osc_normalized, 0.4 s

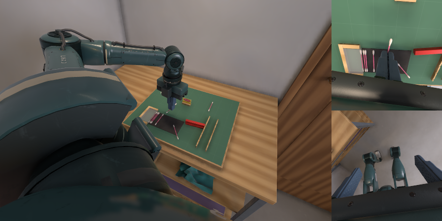R 338 -98 261, 0 0 -100, 0 -100 0, 110. L 350 465 75, 1 0 -100, 34 -94 0, 1. Base. Head 58 43. Camera 73 70 502, 39 62 -68, 85 -53 0

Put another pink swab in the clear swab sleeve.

[0.000, 0.000, 0.000, 0.000, 0.000, 0.000, -1.00, -0.240, -0.034, -0.173, 0.000, -0.001, 0.217, 1.00, 0.000, 0.000, 0.000, 0.000, 0.000]
